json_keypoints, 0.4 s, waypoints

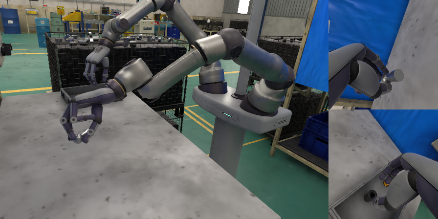R 629 -254 98, 0 0 -100, 91 42 0, 45, tips 16 21 137, 25 82 138, 5 82 138, -11 31 88. L 821 160 73, 41 45 -79, -89 38 -25, 18, tips 16 -32 137, 24 -70 138, 5 -64 137, -11 -27 75. Camera 939 746 405, -51 -76 -39, -84 53 6
{"right": {"points": [629.7, -253.9, 218.2, 599.9, -267.7, 98.2, 659.0, -240.4, 98.1], "thumb": [16.4, 20.6, 137.1], "index": [25.3, 82.2, 137.6], "middle": [5.5, 82.3, 137.5], "ring": [-10.9, 30.7, 88.0]}, "left": {"points": [771.6, 105.9, 168.5, 804.2, 166.7, 68.4, 838.4, 152.3, 78.2], "thumb": [16.2, -31.7, 136.9], "index": [24.1, -69.6, 138.2], "middle": [5.5, -63.6, 137.5], "ring": [-10.9, -27.4, 74.9]}}

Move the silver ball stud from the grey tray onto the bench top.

{"right": {"points": [629.4, -253.9, 218.6, 599.9, -267.5, 98.6, 659.0, -240.7, 98.6], "thumb": [16.6, 20.5, 137.1], "index": [25.1, 82.2, 137.6], "middle": [5.5, 82.3, 137.4], "ring": [-10.9, 30.8, 88.2]}, "left": {"points": [725.8, 146.3, 169.0, 747.6, 212.2, 70.3, 770.4, 209.2, 76.2], "thumb": [17.9, -49.3, 131.4], "index": [23.1, -58.1, 134.6], "middle": [5.5, -56.3, 133.8], "ring": [-10.9, -27.3, 71.5]}}
